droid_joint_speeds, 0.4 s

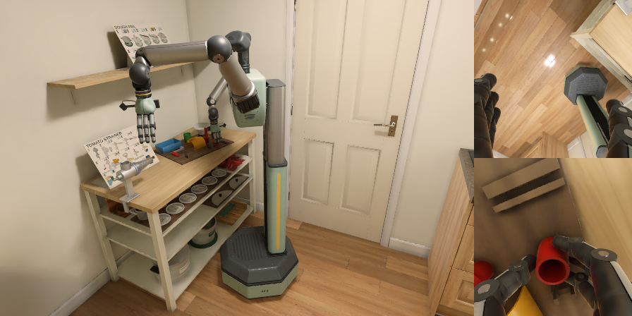R joints 28 100 -78 118 -42 -13 -11, 233 -510 46, -1 0 -100, -42 91 0, 37, tips 0 -28 145, 23 8 147, 0 27 146, -23 15 146. L joints -20 142 17 88 -78 48 -159, 496 459 489, 0 0 -100, 0 -100 0, 126, tips 0 76 145, 23 -74 147, 0 -74 147, -23 -74 147. Torso joints 845. Base. Camera 237 1621 886, -7 -90 -42, -99 10 -5

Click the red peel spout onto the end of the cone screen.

[0.00, 0.00, 0.00, 0.00, 0.00, 0.00, 0.00, 0.86, 0.000, 0.064, -0.024, 0.000, -0.034, -0.016, 0.000, -0.036, -0.011, 0.000, -0.032, -0.014, 0.00, 0.00, 0.00, 0.00, 0.00, 0.00, 0.00, 0.00, 0.000, 0.000, 0.000, 0.000, 0.000, 0.000, 0.000, 0.000, 0.000, 0.000, 0.000, 0.000, 0.000, 0.000, 0.000, 0.000]
